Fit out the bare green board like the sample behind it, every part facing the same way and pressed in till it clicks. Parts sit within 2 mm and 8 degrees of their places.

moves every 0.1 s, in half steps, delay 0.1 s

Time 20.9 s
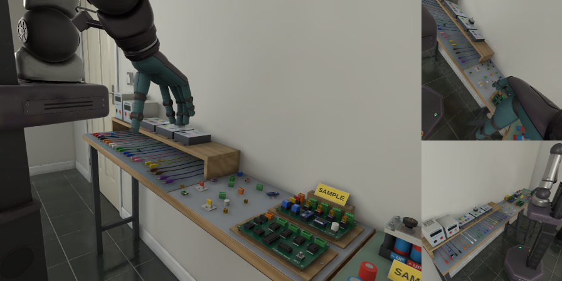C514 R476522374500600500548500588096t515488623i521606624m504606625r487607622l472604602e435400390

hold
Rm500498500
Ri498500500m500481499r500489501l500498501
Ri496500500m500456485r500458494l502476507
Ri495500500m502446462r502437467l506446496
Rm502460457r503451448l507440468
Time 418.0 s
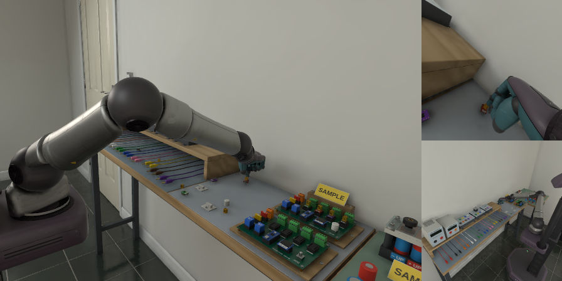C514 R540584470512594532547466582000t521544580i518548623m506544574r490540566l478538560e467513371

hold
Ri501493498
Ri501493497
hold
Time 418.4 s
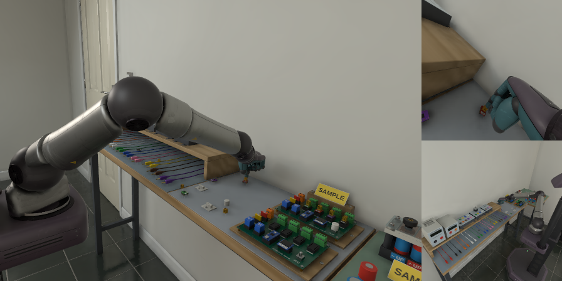C514 R540584470512594531547467582000t521544580i518541622m506544574r490540566l478538560e467513371

R496526498
R494518497i500498499
R494510497i500499500
R494502499i499500500
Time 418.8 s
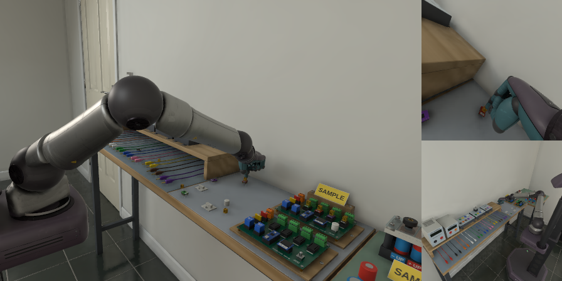C514 R540584470512594531547467582000t521544580i519539621m506544574r490540566l478538560e467513372

R496498500500500500500i500499500
R498494500i500502500
R498490500502500498500i499502500
R498490500i499503500
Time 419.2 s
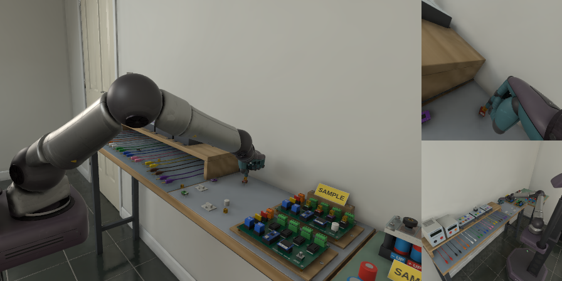C514 R539583470511595531547468582000t521543581i518542623m506544574r490540566l478538560e466512372

R498492498i499503501
R498494498i499505502
hold
Ri500502501
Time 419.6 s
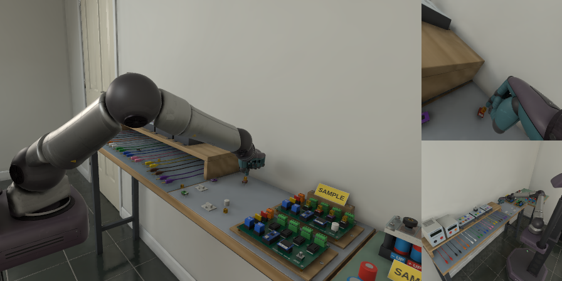C514 R539582470512594531547467582000t521544580i517546624m506544574r490540566l478538560e465511371

Ri500501500
hold
hold
Ri500499500
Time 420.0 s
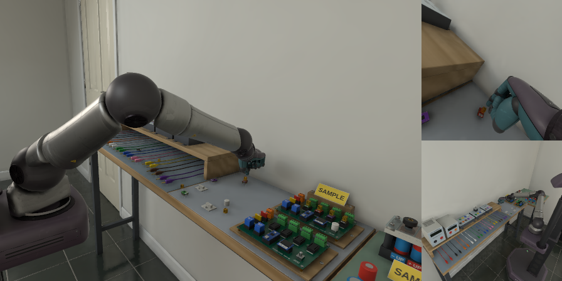C514 R539582470512594531547467582000t521544580i517548624m506544574r490540566l478538560e465511371

Ri500498500
Ri500499500
Ri500501500
hold
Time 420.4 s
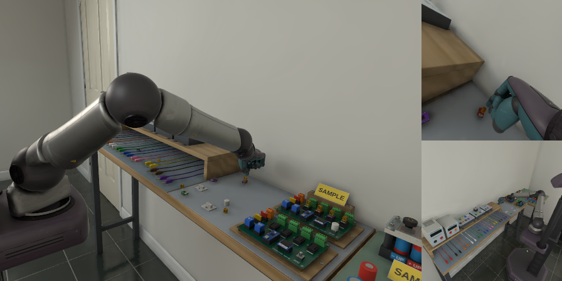C514 R539582470512594531547467582000t521544580i517547624m506544574r490540566l478538560e465511371

hold
R487496491
R476492482i500502501
R470488477
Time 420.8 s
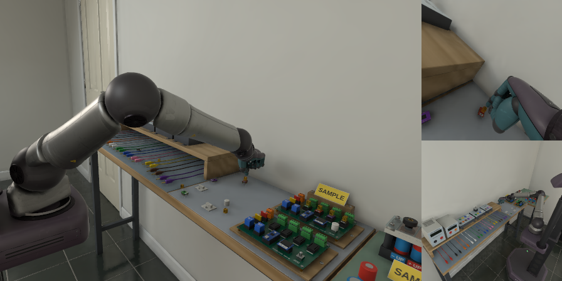C514 R538582469512594531547467582000t521544580i518546624m506544574r490540566l478538560e465511370

R472488477
R479492484
R485496488
hold
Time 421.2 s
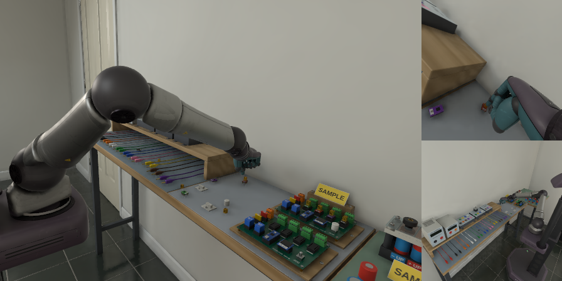C514 R534580466512594531547467582000t521544580i518548625m506544574r490540566l478538560e461509367

R494498497
hold
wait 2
Rt500500502i499503501
Rt499498518i497517504
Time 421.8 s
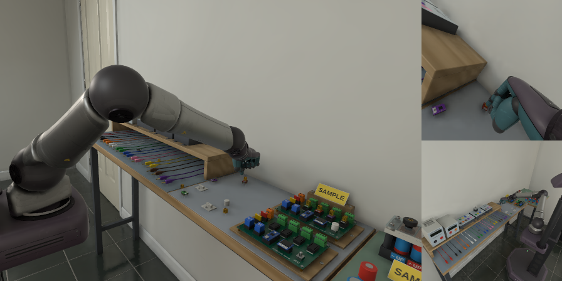C514 R534580465512594531547467582000t521544580i518548625m506544574r490540566l478538560e461508366

Rt497481538i497533504
Rt495458540i498543501l501501500
Rt496448523i500539496
Rt498466506i501523496
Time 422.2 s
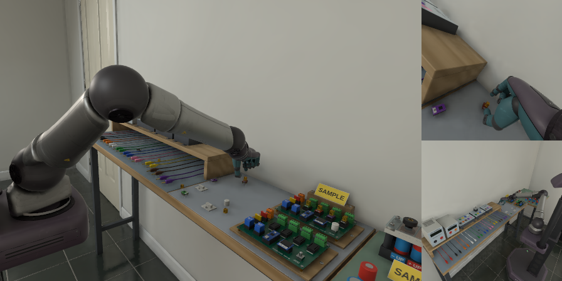C514 R534580465512594531547467582034t517516624i515586628m506544574r490540566l478539560e461508366

Rt499483498i500514496
Rt499493498
hold
Rt500506501i500497501
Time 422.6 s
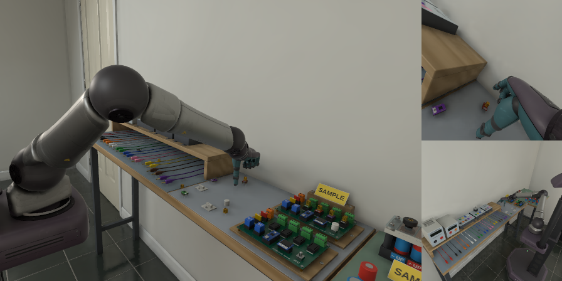C514 R534580465512594531547467582068t515489623i515601625m506544574r490540566l478539560e461508366

R498498500498500500500t500509501i500496500
R498498500498502502500t500508501
R498498500494502501500t500505500i500497499
R498498500492504503500t500505500i500496500
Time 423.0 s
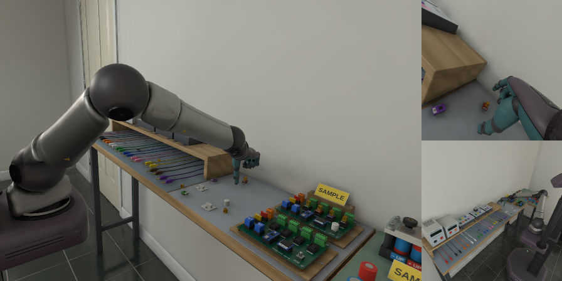C514 R534580465511595530547468582057t515498625i515597625m506544574r490540566l478539560e460508366

R498498502489506505500t500504500i500494500
R498498504487508507500t500505500i500494500
R500498502485510507500t500505500i500495500
R500496504485510507500i500494500
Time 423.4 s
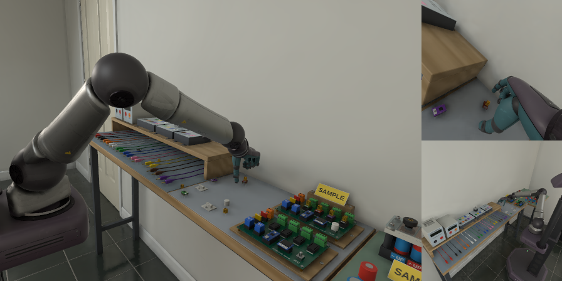C514 R534580465509597524551475582048t515503624i515590625m506544574r490540566l478539560e459503372

R502496504483510506500t500504500i500494500
R502494504483510506500t500504500i500495500
R501496506483510506500t500504500i500495500
R503494506485510507500t500504500i500495500
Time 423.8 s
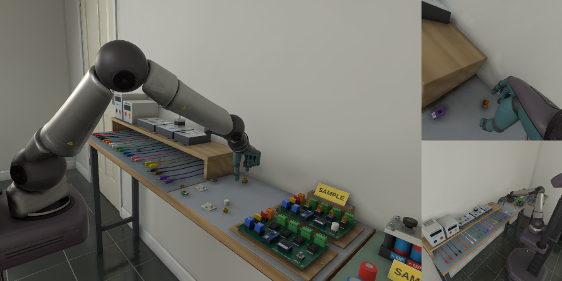C514 R534580466506599514557485581040t515508624i515583625m506544574r490540566l478539560e456497382

R503496506485510507500t500504500i500495500
R503496506487508505500t500504500i500495500
R503496506490506503500t500503500i500495500
R505496507492506503500t500504500i500495500
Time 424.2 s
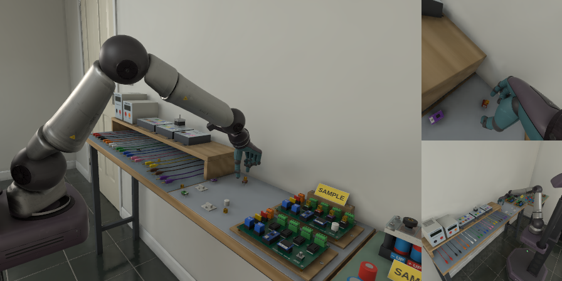C514 R535580467503600505562494578032t515513624i515577625m506544574r490540566l478539560e455493391

R506498505t500504500i500495500
R504502504t500504500i500495500
R504504504498500500500t500504500i500495500
R503504506t500505500i500495500
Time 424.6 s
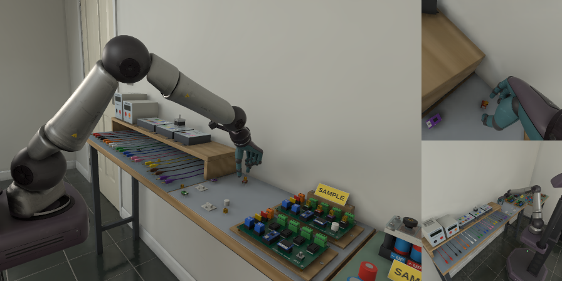C514 R536580468501600502564497577025t515517624i515571625m506544574r490540566l478539560e455493395

R503504506t500505500i500495500
R504506504t500505500i500495500
R504506502t500505500i500495500
R504506502t500505500i500495500
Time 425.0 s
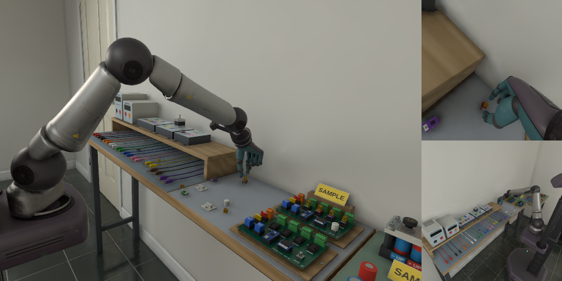C514 R537581469502600502563498577016t515523625i516565626m506544574r490540566l478539560e456493396

R502504502t500505500i500495500
R502504502t500505500i500495500
Rt500505500i501494500
R500502502t500505500i501494500
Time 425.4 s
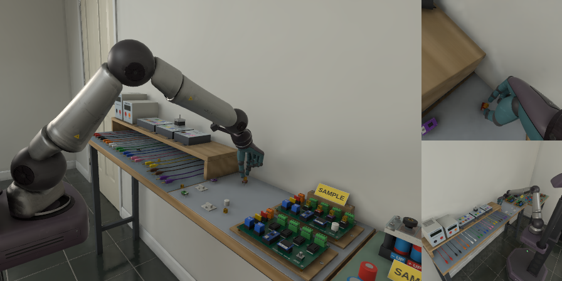C514 R537582469502600502563498577007t515529625i516559626m506544574r490540566l478539560e457494397

Rt500505500i501494500
Rt499505500i500495500
Rt499505500
Rt500505500
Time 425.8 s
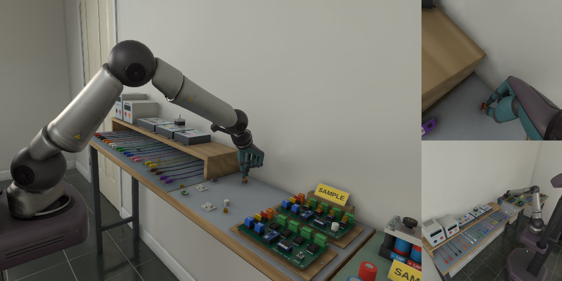C514 R538582470502600502563498577000t515535625i517552626m506544574r490540566l478539560e457495397

Rt500506500
Rt500506499
Ri501496499m500500499r500500499l501500499
Rm500500498r500501498l501500498
Rt501504498m500500497r500500497l500500498
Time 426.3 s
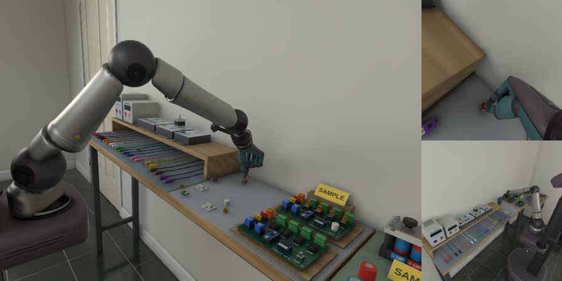C514 R538582470502600502563498577000t515539625i517551625m506544574r490540565l479539559e457495397

Rr500501498l500500498
Rt501505498m500500498r500500498
Rm500500498r500501498l500501498
hold
Rm500500498
Rr500500499
Rt500504499
Rl501500499
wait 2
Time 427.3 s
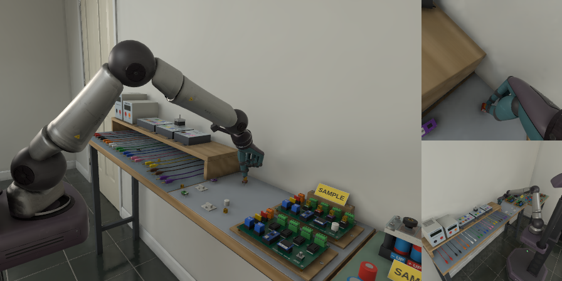C514 R538582470502600502563498577000t515539624i517550625m506544568r490541561l479540555e457495397

R500500498
R500502498
R500506498i501497499
R498506498
R498508498
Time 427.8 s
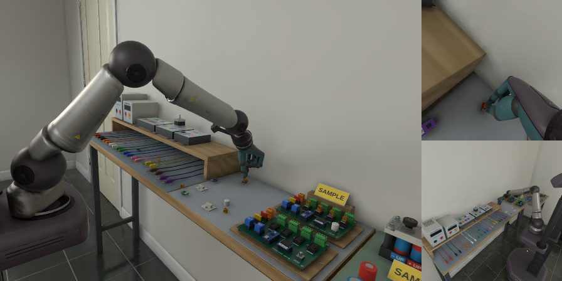C514 R538583469502600502563498577000t515539625i518550625m506544568r490541561l479540555e457495397

R496510498t500503499i499499500m500500501r500500501l500500501
R496512498500498502500m500500502r500500502l500499502
R496512498500496502500t501505498i500498499
R498512498500492502500t501506499i501493498
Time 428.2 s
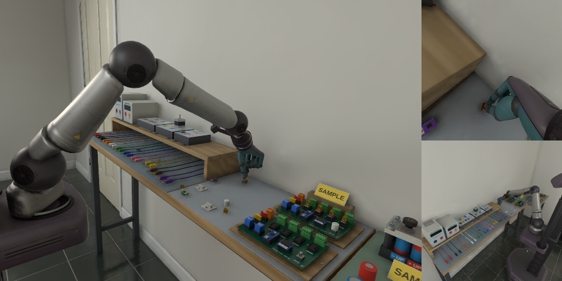C514 R538583470502600502563497578000t514539624i517550625m506544570r490541562l479540556e458495397

R496512498500490502500i500496499m500500499r500500499l500500499
hold
Ri501494498r500500498
hold
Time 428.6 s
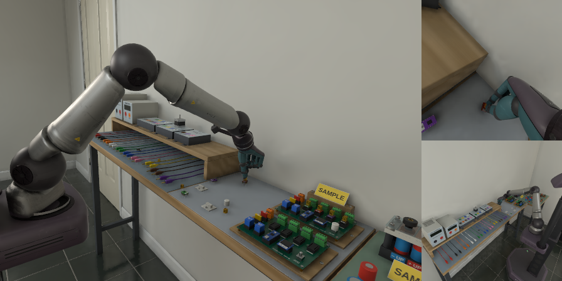C514 R538583469501600502560497580000t514539625i517549625m506544569r490541562l478540556e459496395

hold
hold
hold
hold
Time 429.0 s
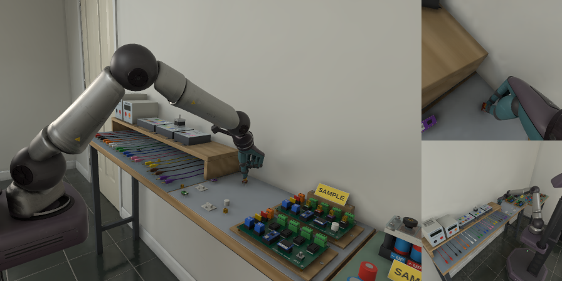C514 R538583470501600502559497580000t514539625i517549625m506544569r490541561l478539555e459497395

R498508498
R500502498
R500498498
R500496498500500498500t501504499i500499500
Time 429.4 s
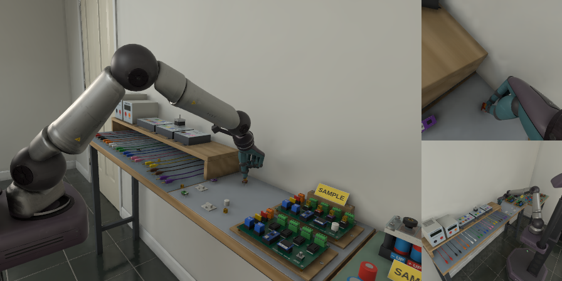C514 R538583469501600502559498580000t514539625i517549625m506544569r490541561l478539555e459497395

Rm500500501r500500502l501500501
Rm500500502r500500503l501500502
R498502500m500500503
R498504500r500500502
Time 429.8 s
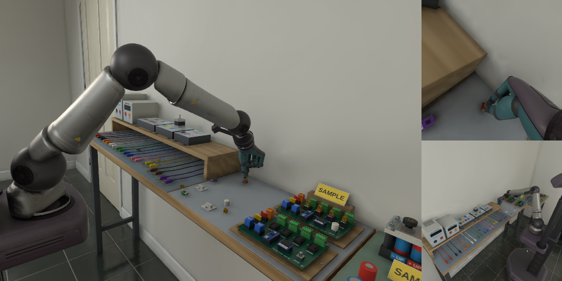C514 R538583469502600502559497580000t514538625i517550625m506544570r490541563l479539557e459496395

R496506498l500500501
R496508498500498502500t501506498i501493498m500500499r500500499l500500499
R496510498m500500498r500500498
R498512498t501506498m500500497l500501498
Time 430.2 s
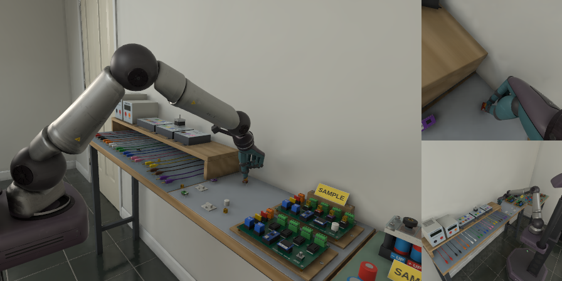C514 R538583469502600502559497581000t514539625i517550625m506544571r490541563l479539557e459497395

R496512498r500500498
hold
hold
Rm500500499
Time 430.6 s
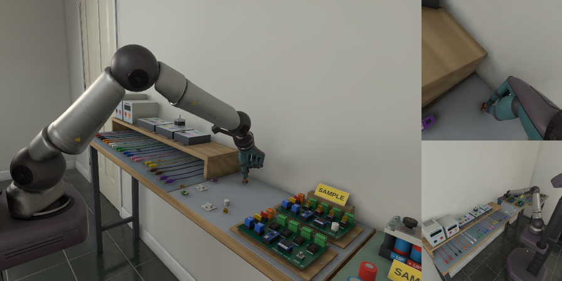C514 R538583469501600503559497581000t514538625i517549625m506544569r490541561l478540556e459497395

Rl500500499
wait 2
R496514498498500502500
R496518498
R496522498
R494526497
R494526497
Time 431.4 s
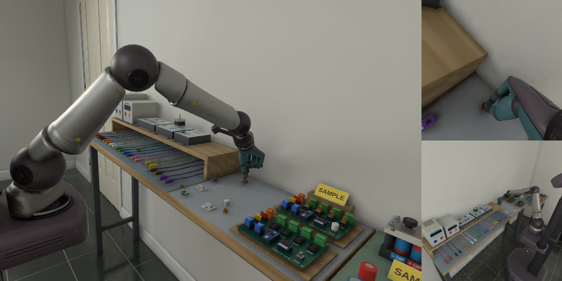C514 R538583470501600502559497581000t514538625i517549625m506544568r490541561l478540555e460497395

hold
hold
hold
hold
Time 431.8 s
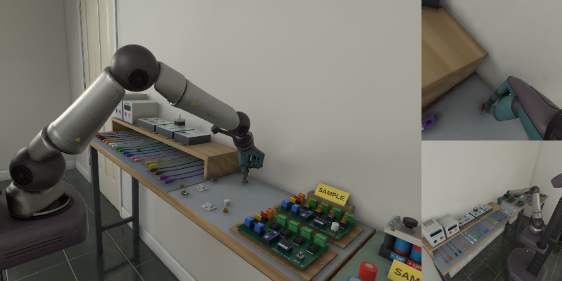C514 R538584470502600502559497581000t514538625i517549625m506544568r490541561l478540555e460497395

hold
hold
R494534495498500504500
R494542495
R492548495497500506500
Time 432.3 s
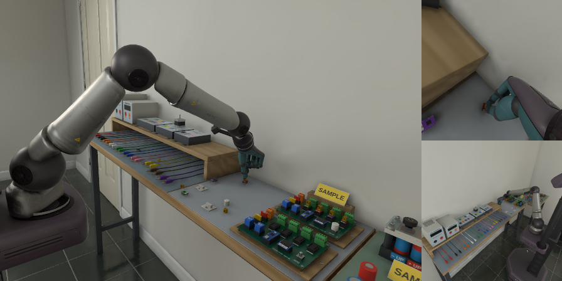C514 R538584470502600502559497581000t514538625i517549625m506544568r490541561l478540555e460497395

R493552493
R493554493
R493552493
R493542493
R495532493496498504500
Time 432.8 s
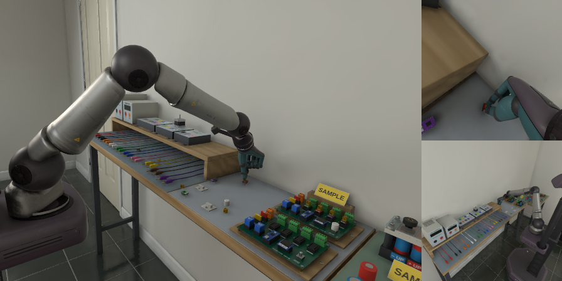C514 R538584470502600503559497580000t514536625i517548625m506544568r490541561l478540555e460497396

R496520496
R496512496498500502500
R498512496
hold
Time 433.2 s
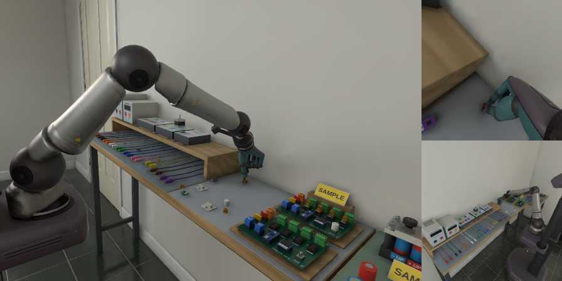C514 R538584470501600502559498581000t514537625i517548625m506544568r490541561l478540555e460497396

hold
hold
R496514498
hold
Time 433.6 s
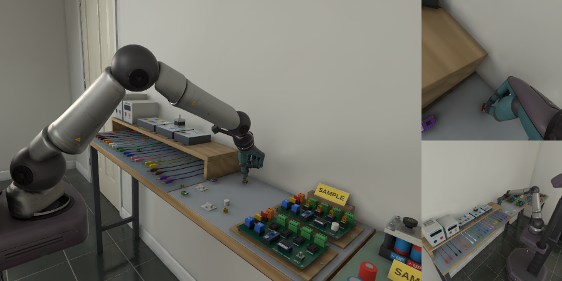C514 R538583470501600502559498580000t514537625i517548625m506544568r490541561l478540555e459497396

hold
R496522496
R494530495498498502500
R493538493
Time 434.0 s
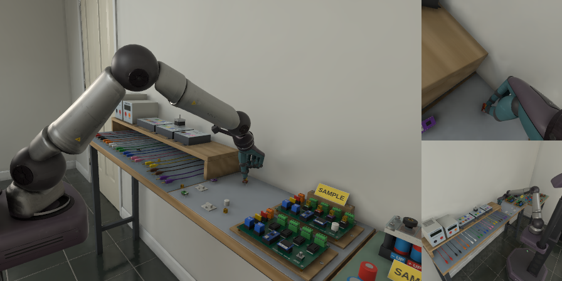C514 R538584470501600502559497580000t514537625i517548625m506544568r490541561l478540555e459497396

R493544493498498504500
R493550493497500506500
R493554493
hold
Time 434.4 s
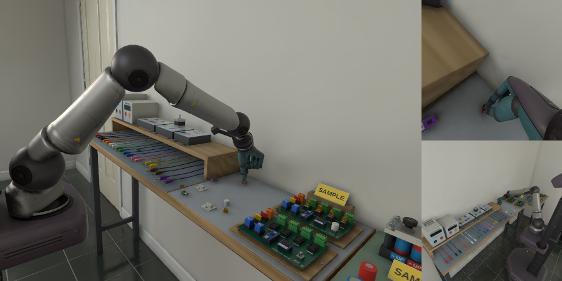C514 R538584470501600502559497581000t513533626i518545624m506544568r490541561l478540555e460497396

hold
hold
hold
hold
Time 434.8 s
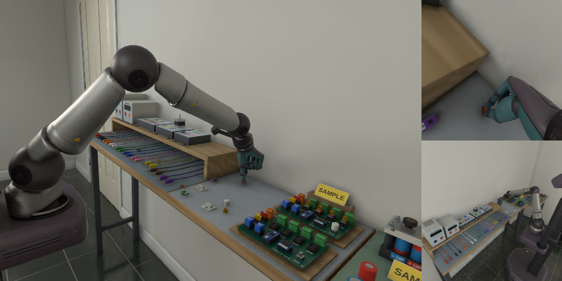C514 R537585470501600502559498580000t512528626i518541622m506544568r490541561l478540555e460497396

hold
hold
R496538496
R498526496498498502500
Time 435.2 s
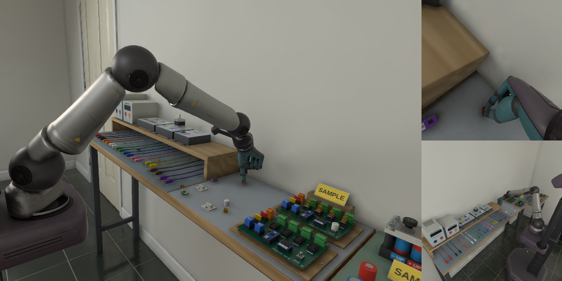C514 R537585470500600502559498580000t511528626i518541622m506544568r490541561l478540555e460498396

R500514498500498500500
R500506498500500498500
R500504500
hold
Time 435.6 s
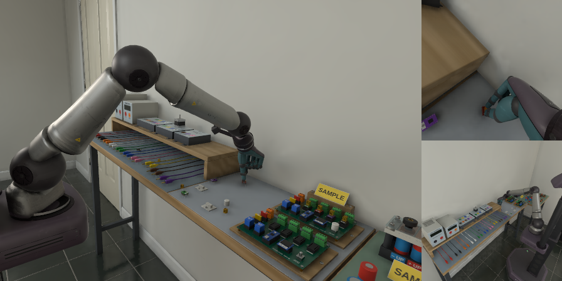C514 R537584470500600501559499581000t512530626i518544623m506544568r490541561l478540555e460497396

hold
hold
hold
Rt502511498
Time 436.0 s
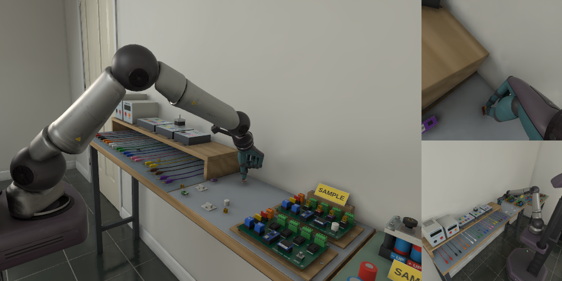C514 R537584470501600502559498581000t513533626i518546624m506544568r490541561l478540555e459497396

hold
hold
hold
hold
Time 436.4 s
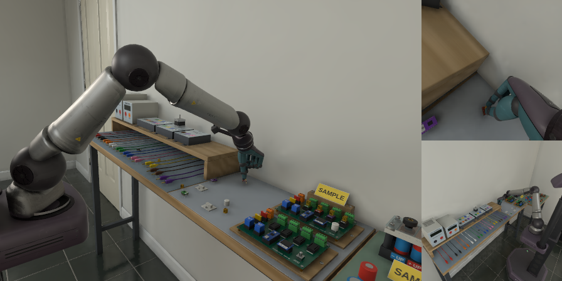C514 R537584470501600502559498581000t512533626i517546624m506544568r490541561l478540555e459497396

R501510492
R499510490
R499510488
R499510488
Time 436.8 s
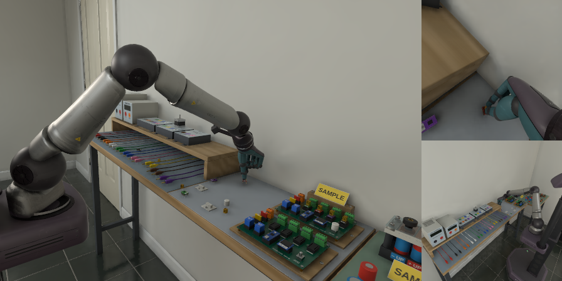C514 R538584470501600502559498581000t512534626i517546624m506544568r490541561l478540555e459497396

R499512488
R499512488
R499512488
hold
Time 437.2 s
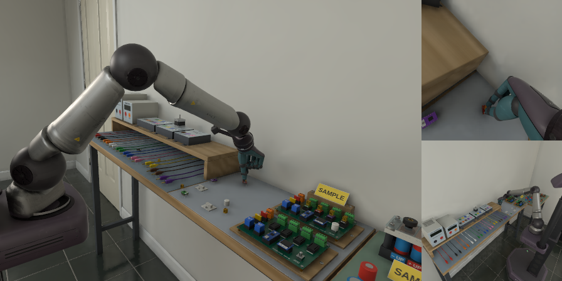C514 R538584468501600502559498581000t512533626i518546624m506544568r490541561l478540555e459497395

hold
hold
hold
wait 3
R495510493
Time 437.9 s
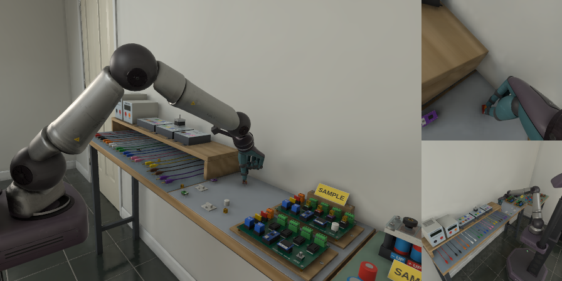C514 R538584468501600502559498581000t513533626i518546624m506544568r490541561l478540555e459497395

R495510491
R495506491500500500500
R495502493
R495500493
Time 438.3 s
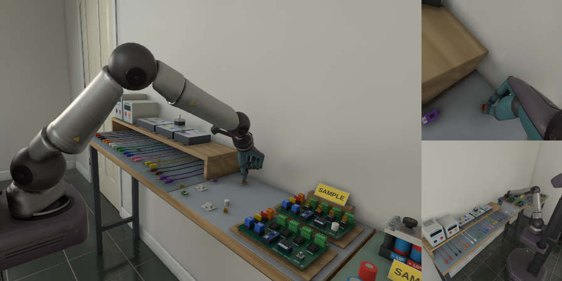C514 R537584467501600502559498581000t513534626i517547624m506544568r490541561l478540555e459496394

R495496493
R497494494
R496492496
R496492498t502508497
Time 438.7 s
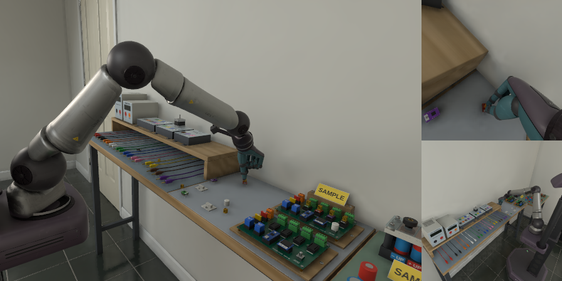C514 R537583467501600502559498581000t513537626i517548625m506544568r490541561l478540555e458496394

R498490498
Ri500498500
Rt502507498r500501500l501500500
R498498500
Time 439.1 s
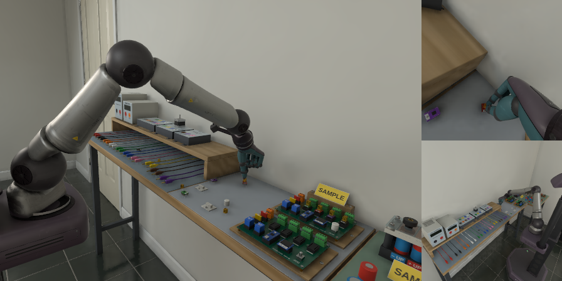C514 R537582466501600502559498581000t513538625i517548625m506544568r490541561l478540555e457495393

Rt502504499i500501500m500500502r500500501l501499501
Ri500501500m500500503r500499502l500499502
Rm500500503r500499503l500499503
Rm500500502
Rm500500502
hold
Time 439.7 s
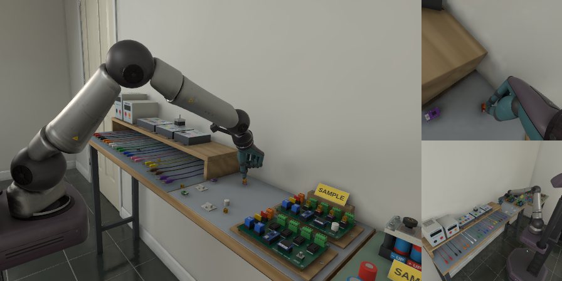C514 R537582466501600502559498581000t513537625i517548624m506543572r491540564l479539558e457495393

hold
Rr499500501
Rt502504499
hold
Ri500502501
hold
Rt501504499
Rt501506498i500499499r500500499
